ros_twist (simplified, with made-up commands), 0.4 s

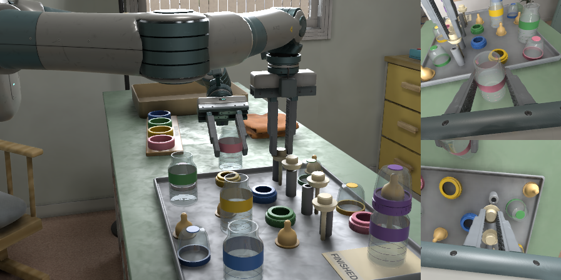R 675 -306 93, -1 0 -100, 99 -14 -1, 23. L 608 -164 50, -13 -86 -50, -99 14 0, 56. Base. Camera 260 -1221 442, 26 91 -31, 96 -28 -2

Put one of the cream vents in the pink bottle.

right_twist: {linear: {x: -0.008, y: 0.017, z: 0.126}, angular: {x: 0.00, y: 0.00, z: 0.26}}
right_gripper: {position: 0.021}
left_twist: {linear: {x: 0.000, y: 0.000, z: 0.000}, angular: {x: 0.00, y: 0.00, z: 0.00}}
left_gripper: {position: 0.050}
cmd_vel: {linear: {x: 0.000, y: 0.000}, angular: {z: 0.000}}
